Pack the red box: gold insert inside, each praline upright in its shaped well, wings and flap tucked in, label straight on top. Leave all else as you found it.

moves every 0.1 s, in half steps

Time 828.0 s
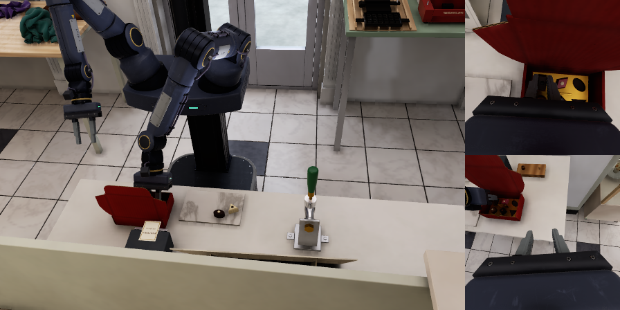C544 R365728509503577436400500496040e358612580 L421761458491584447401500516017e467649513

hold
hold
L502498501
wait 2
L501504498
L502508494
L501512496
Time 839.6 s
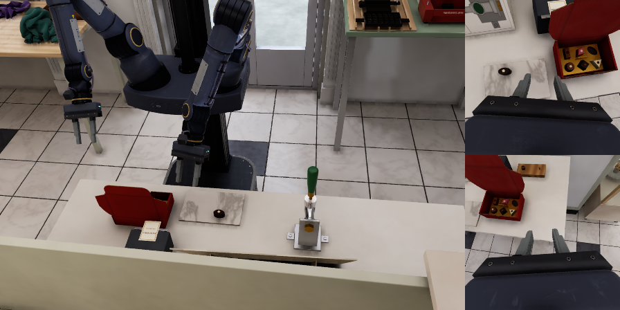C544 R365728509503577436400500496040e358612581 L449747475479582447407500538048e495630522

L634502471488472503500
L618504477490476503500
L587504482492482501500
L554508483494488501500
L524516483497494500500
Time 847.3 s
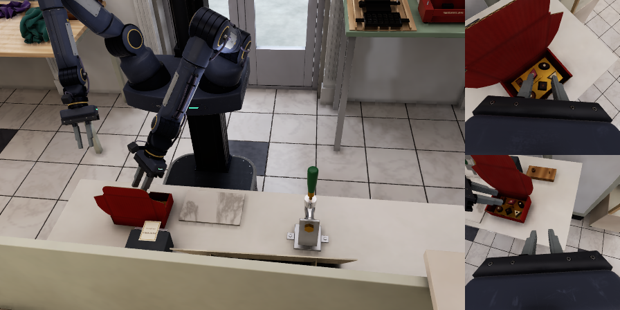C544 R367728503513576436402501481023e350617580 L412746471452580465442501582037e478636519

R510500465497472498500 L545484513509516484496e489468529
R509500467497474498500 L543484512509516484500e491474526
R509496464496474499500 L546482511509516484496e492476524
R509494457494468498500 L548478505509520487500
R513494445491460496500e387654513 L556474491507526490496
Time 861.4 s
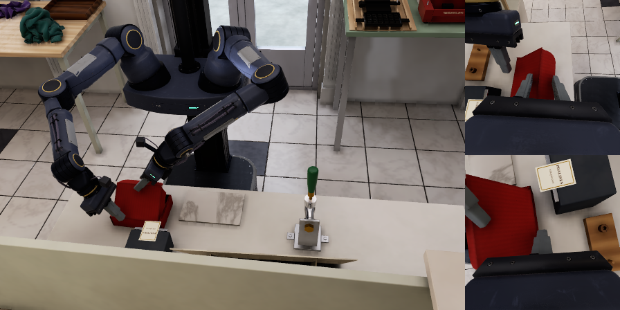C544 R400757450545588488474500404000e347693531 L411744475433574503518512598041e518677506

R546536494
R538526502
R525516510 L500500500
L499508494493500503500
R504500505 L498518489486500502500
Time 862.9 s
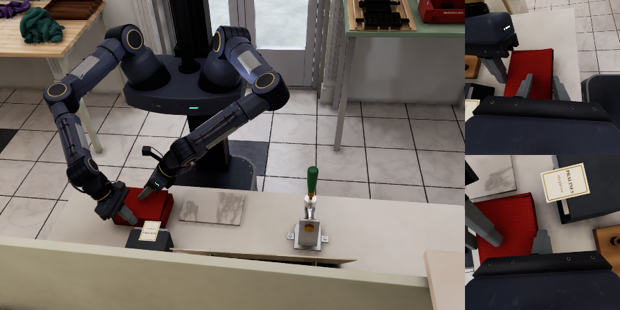C544 R407762451545588487473500404000e350696529 L412757476432573500518517597040e519684505

L501520513524500495500
L499516512518500496500
L499510509511500498500
R499496502 L499500504
R492484497 L501482506
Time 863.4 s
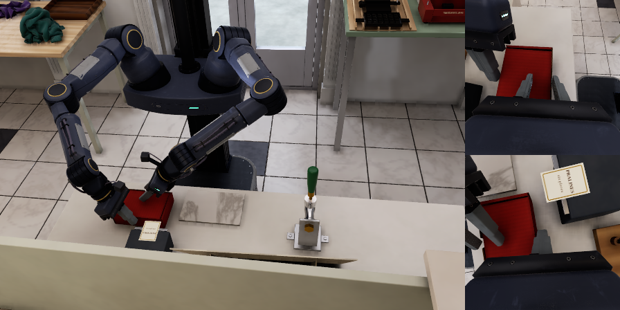C544 R407762451545588487473500404000e350696529 L412759477433574508518506598040e517688505

R485466494 L502462504501500498495
R477444498e489478505 L511446495501496498500
R468430507e479472509 L527450487501492498495
R454432519500506497500 L555458471502482497500
R445444532497514493500 L578466457505472496495
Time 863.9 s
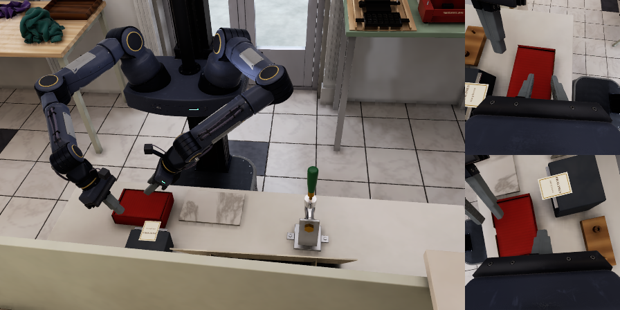C544 R399748452546588486470500404000e345689532 L420748473434575503509504600030e522679507

R427458551495524489500 L592468448504466495500e558464529
R414472568493530485500e394490599 L597472447504464495495e552464530
R410478573494532484500e401498611 L592474451504468495500e545466530
R418480566493530485500e420500608 L584478455504472495495e535470527
R439482550495524489500 L565482465502478497500e523480519
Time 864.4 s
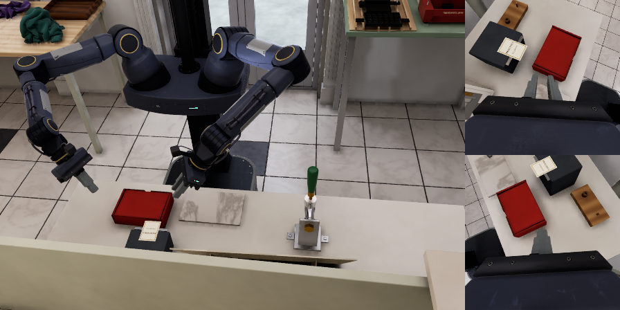C544 R379741467550581469448499414000e320685557 L442741461438578488482501598020e535669515

R459490537497516493500 L544488477502484497495
R480494518498508496500 L523494489501492498500
R493498507 L507498497500498500495
hold
L499498502500500500497
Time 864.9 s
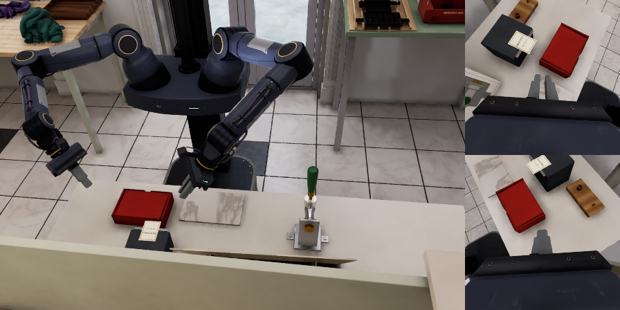C544 R373740471550579464442500419000e316684565 L447740458440579485475500597004e537667517

hold
L500498503499500502518
L496498499489496512500
L485498497478494524500
L477496494466490537500
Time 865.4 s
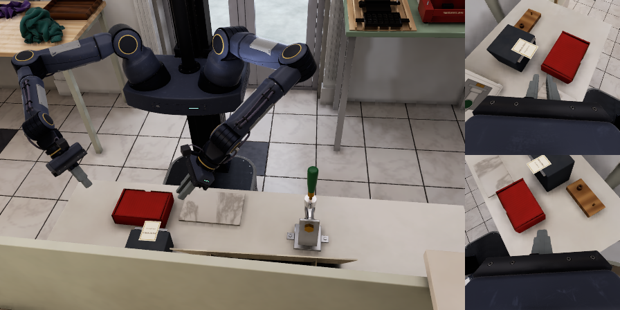C544 R373740471550579464442500419000e316684565 L445740457432569475472507596021e540670518

L471492492456486547500
L471490492451484548500
L472490495449484540500
L474494496450484521500
L475498497454482502500
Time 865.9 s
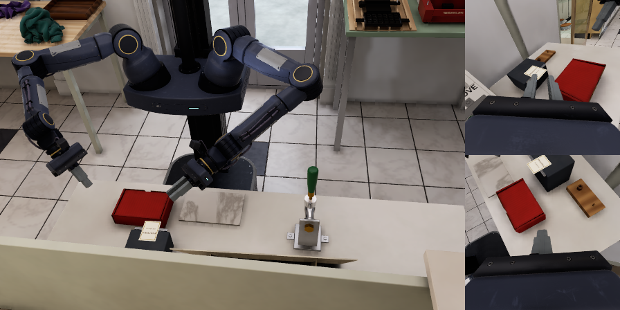C544 R373740471550579464442500419000e316684565 L438739455422528444454535581022e547690522

L474500496458480480500
L480506493463478459500
L486508492466474441500
R500498503 L489508492469472431500
L485510494478474425500
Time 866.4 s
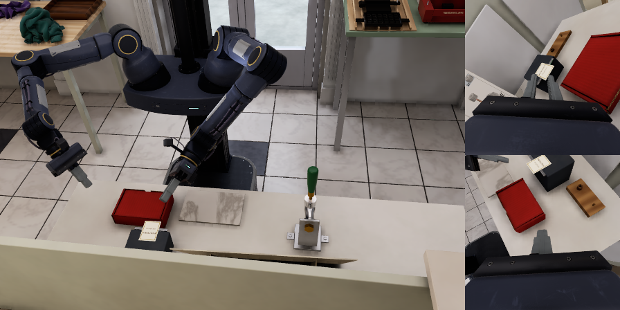C544 R373740471550579464442500419000e316684565 L433741453446534423463572558022e517663508

L478512496486476423500
L476512500495480428500
L476512500502484435500
L478510496505488452500
L485512494505492472500
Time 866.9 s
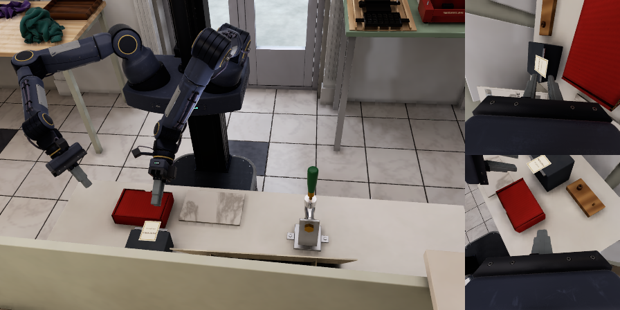C544 R373740471550579464442500419000e316684565 L427744452486551415505586551022e479649510

L492514484504496488500
L497514480
L498510486500500500500
hold
hold
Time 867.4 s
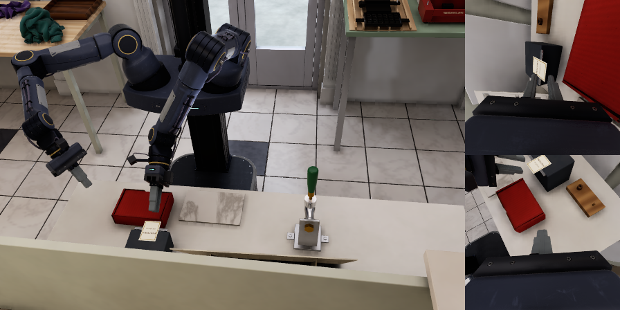C544 R373740471550579464442500419000e316684565 L426747448488553416507585552022e475651510

hold
L498506489
L495512476
L494516471
L494514474
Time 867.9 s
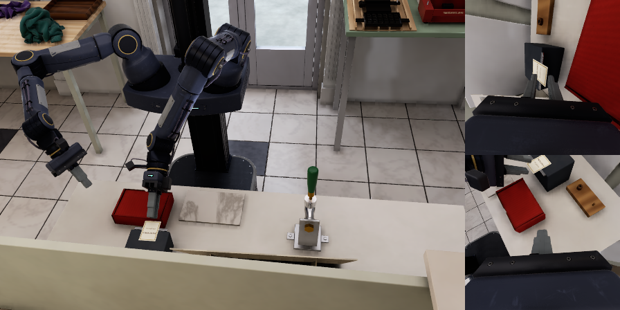C544 R373740471550579464442500419000e316684565 L424750444488553416507585552022e474654509

L498514479
L500510480
L501506488
hold
hold
L502498501500500500497
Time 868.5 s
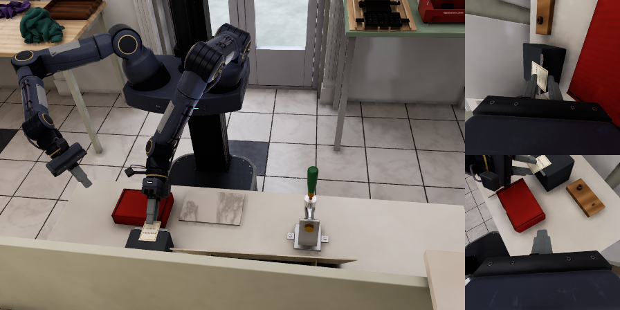C544 R373740471550579464442500419000e316684565 L424752440488553416507585552022e473657508

L502498501
hold
hold
L502498501500500500497
hold
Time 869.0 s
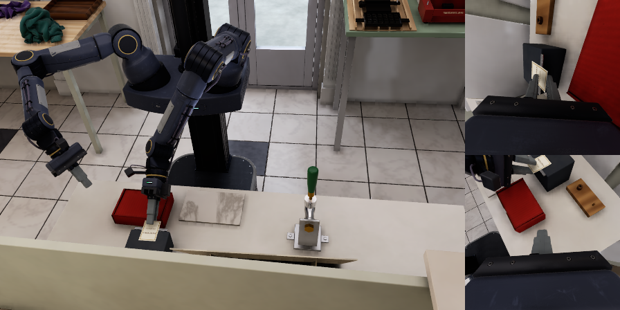C544 R373740471550579464442500419000e316684565 L424752440489553416507585552016e473657508

L502498501500500500497
hold
L502498501500500500497
hold
L503498502500500500497
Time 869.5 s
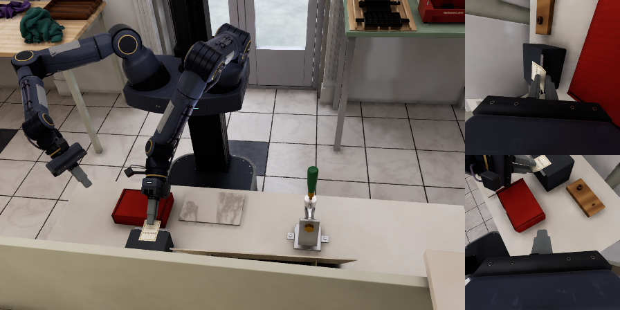C544 R373740471550579464442500419000e316684565 L424752440489553416507585552004e473657508

hold
L503500502500500500497
hold
hold
L503484507
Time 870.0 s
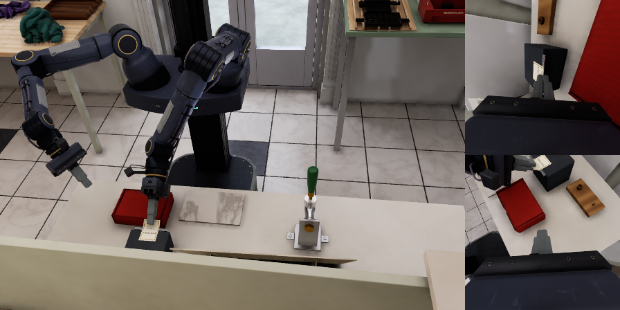C544 R373740471550579464442500419000e316684565 L424751440489552416507585552000e473657508

L503466510
L504454518
L504458525
L506468543
L503482564
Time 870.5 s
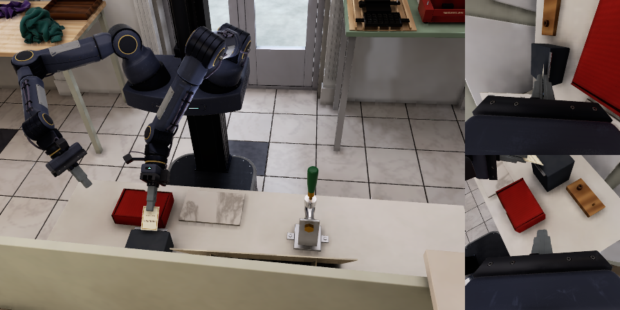C544 R373740471550579464442500419000e316684565 L425742447489553416508585552000e475648512

L484494577500502500500
L466504579
L452514577500504500500
L451514571500504500500
L458512558
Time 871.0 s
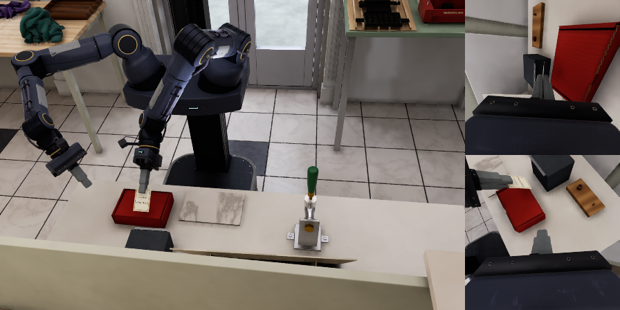C544 R373740471550579464442500419000e316684565 L414744466486553416509585552000e467647514

L471508543499502502500
L485504524
hold
hold
hold
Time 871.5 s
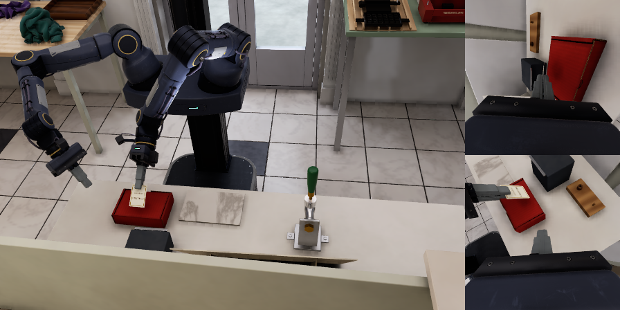C544 R373740471550579464442500419000e316684565 L411745470485553416509585552000e463649515

hold
hold
L503498500
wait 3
R524504495500494500500 L503518502
R547512489502486501500 L505538504
R570520481502478504500e532522442 L506544505
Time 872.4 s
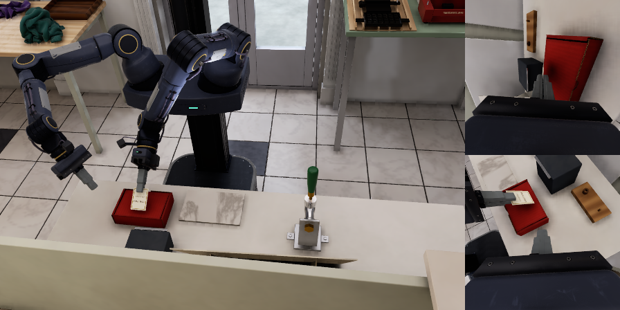C544 R379742470552579468448500415000e318685562 L412750470485553416509585552000e462652514

R581524480502474504500e542528434 L504534508
R587526479502474504500e548528433 L503526510
R588526480500472503500 L503520510
R586528480500474503500 L503514507
R580526481500478503500 L502504504
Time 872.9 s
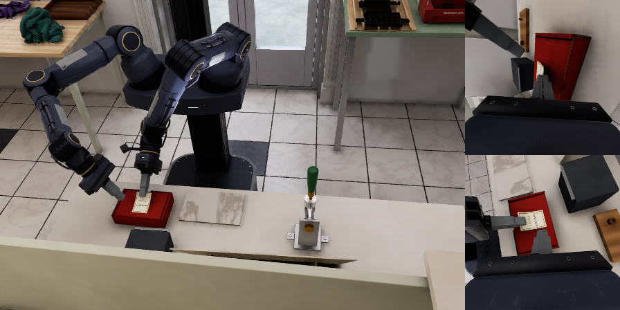C544 R401749464556581482469500405000e330692545 L412756472485553416509585552000e459657512

R568528485500486503500
R551530490500492503500e539522466
R536528494e526526482
R524526498
R513522499
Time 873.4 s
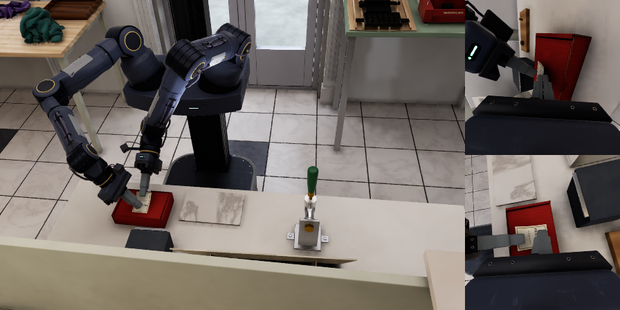C544 R411757461555582486474500403000e339696537 L412756472485553416509585552000e459657513

R504520501 L500500503501500498513
R502510501
hold
hold
L504498505
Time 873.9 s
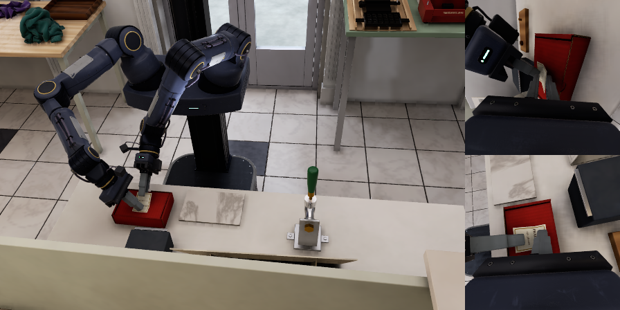C544 R412759461555582486474500403000e340698537 L412756472486553417510585552013e459657513

L505496514
L507496525
L508496537
L509498546
L511502550
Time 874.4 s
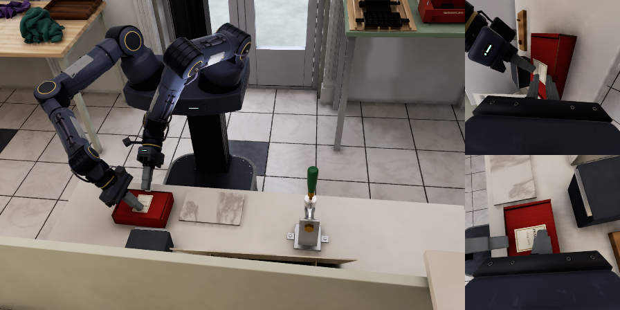C544 R412759461555582485474500403000e340698537 L413756480486553417509585552013e458656514

L509508549
L505522534
L504536515
L504542505
R502502504 L503536500
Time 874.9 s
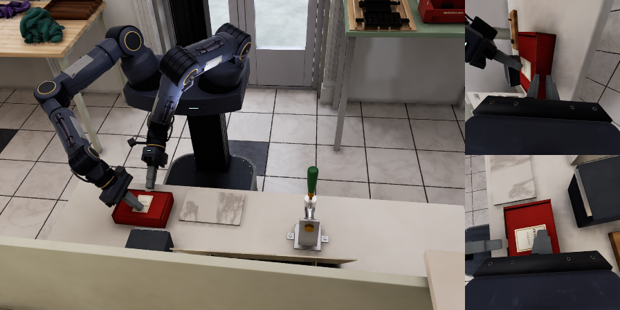C544 R412759461556582486474500403000e340698537 L414762486486553417510585552013e454663513

R502502514 L500522493
R505502528 L498508489
R507504535 L500500493
R508504537
R508504537 L501500498
